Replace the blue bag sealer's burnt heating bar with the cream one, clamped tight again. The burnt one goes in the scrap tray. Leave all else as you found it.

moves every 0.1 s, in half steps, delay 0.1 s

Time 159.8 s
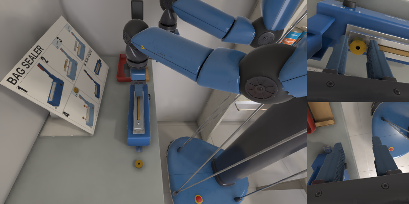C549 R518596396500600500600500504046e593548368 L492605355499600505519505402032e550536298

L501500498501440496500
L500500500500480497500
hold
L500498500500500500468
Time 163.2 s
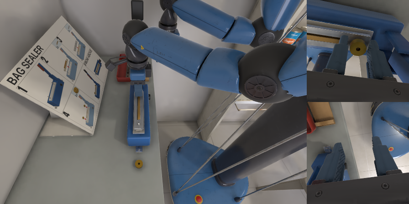C549 R518596396500600500600500504046e593548368 L492606355500600505492495600032e550536298

L502500501501414496500
L502500501500398494500
L501500498500396494500
L500498500501394496500
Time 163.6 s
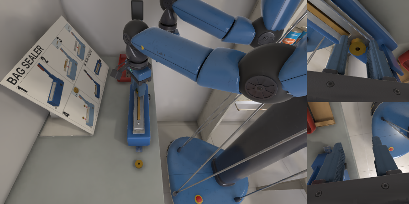C549 R518595396500600500600500504046e593548368 L492606355500600505436496576032e550536298

L500500500501394496500
L500500500501394493500
L500500500501394493500
L500498500500394494500
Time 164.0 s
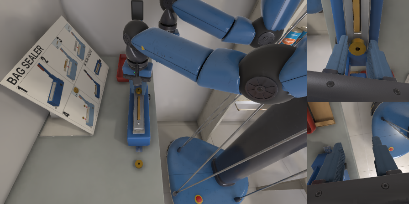C549 R518595396500600500600500504046e593548368 L492606355500600506400500496032e550536298

L501500498500396494500
L500500500501394496500
L500500500501394496500
L502498501501394493500
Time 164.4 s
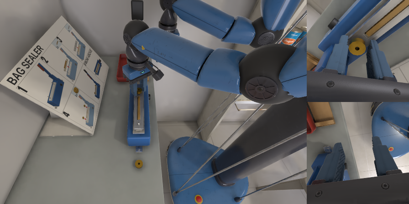C549 R518596396500600500600500504046e593548368 L492606355499600505434503425032e550536298

L500498500501394493500
L500500500500396494500
L500500500500394494500
L500500500501394496500
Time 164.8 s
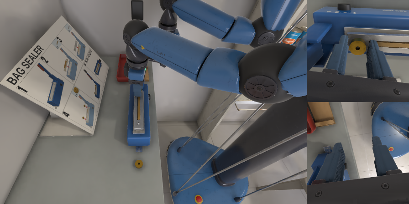C549 R518596396500600500600500504046e593548368 L492606355500600505499505400032e550536298

L500500500501402496500
L501500498501440496500
L500498500501478498500
hold
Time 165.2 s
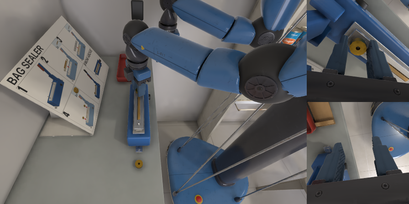C549 R518595396500600500600500504046e593548368 L492606355500600505553505416032e550536298

L500500500500500500468
hold
hold
hold
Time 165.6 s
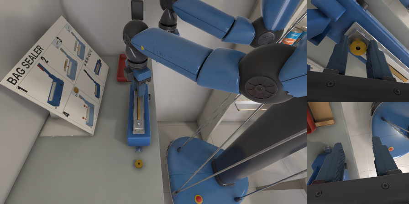C549 R518596396500600500600500504046e593548368 L492606355500600505554505416025e550536298

hold
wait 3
L500500500500546503500
L500500500500590506500
L500500500500604506500
